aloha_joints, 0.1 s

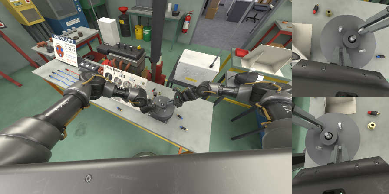R joints 68 46 -102 93 -30 0 -121, 534 -210 121, 20 55 -81, 94 -33 1, 9. L joints 74 -2 -117 88 -34 -39 -54, 506 -107 120, 44 -38 -82, -65 -76 1, 9. Torso joints 897. Base. Camera 127 -5 783, 59 -3 -81, -5 -100 0
[1.295, -0.040, -2.045, 1.534, -0.590, -0.689, -0.939, 0.08, 1.179, 0.802, -1.784, 1.625, -0.528, 0.006, -2.114, 0.08, 0.897, 0.000, 0.000, 0.000]

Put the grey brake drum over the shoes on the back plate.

[1.295, -0.038, -2.045, 1.537, -0.590, -0.690, -0.938, 0.20, 1.179, 0.802, -1.783, 1.629, -0.530, 0.004, -2.111, 0.20, 0.898, 0.000, 0.000, 0.000]
